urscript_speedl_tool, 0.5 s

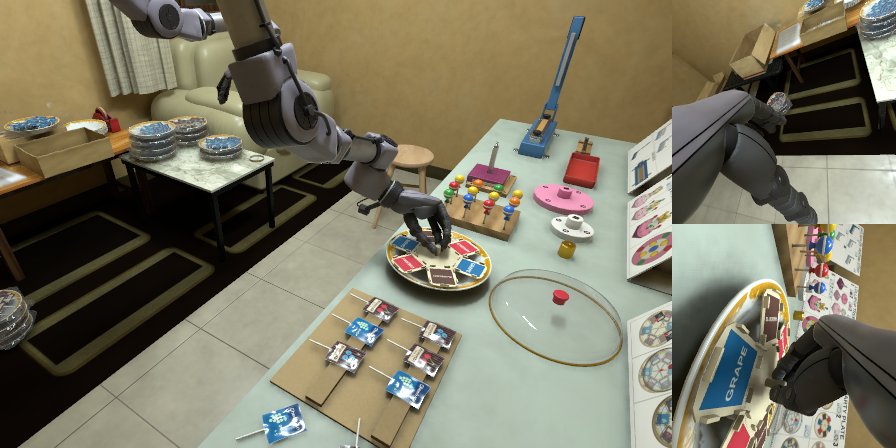R 236 511 725, 39 59 -71, 88 0 48, 6, tips 15 34 125, 21 55 126, 5 56 125, -11 49 121, -29 50 109. L -295 362 1319, 6 100 6, 100 -6 -4, 96, tips 15 12 123, 26 -105 124, 5 -106 125, -16 -106 122, -40 -102 103. Base. Camera 572, 1 54 84, 100 -3 0

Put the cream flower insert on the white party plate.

speedl(in_tool([0.001, 0.003, -0.002, -0.01, 0.00, 0.00]), a=5) # right
rq_move(255) # right
set_thumb([-0.001, -0.021, 0.006]) # right
set_index([0.002, 0.014, 0.005]) # right
set_middle([0.000, 0.004, 0.000]) # right
set_ring([0.000, 0.000, 0.000]) # right
set_little([0.000, 0.000, 0.000]) # right
speedl(in_tool([0.000, 0.000, 0.000, 0.00, 0.00, 0.00]), a=5) # left
rq_move(0) # left
set_thumb([0.000, 0.000, 0.000]) # left
set_index([0.000, 0.000, 0.000]) # left
set_middle([0.000, 0.000, 0.000]) # left
set_ring([0.000, 0.000, 0.000]) # left
set_little([0.000, 0.000, 0.000]) # left
set_base([0.000, 0.000, 0.000])
